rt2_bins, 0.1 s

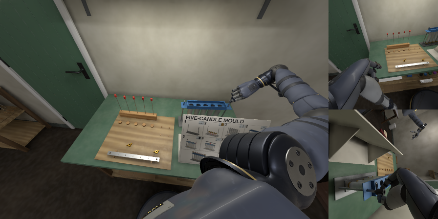R 286 -668 246, 50 2 -87, -4 100 0, 4, tips 15 33 123, 16 60 125, 7 44 65, -10 41 58, -22 40 52. L 401 341 332, -25 -43 -87, -87 50 0, 72, tips 15 12 123, 16 -105 124, 6 -43 74, -10 -40 66, -22 -39 60. Base. Head -35 47. Camera 116 -46 688, 56 -39 -73, -57 -82 0

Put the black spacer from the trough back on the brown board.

0 128 128 130 128 128 128 255 128 128 128 128 128 128 128 129 127 128 129 127 128 128 128 128 128 128 128 128 128 65 128 128 128 128 128 128 128 128 128 128 128 128 128 128 128 128 128 128 128 128
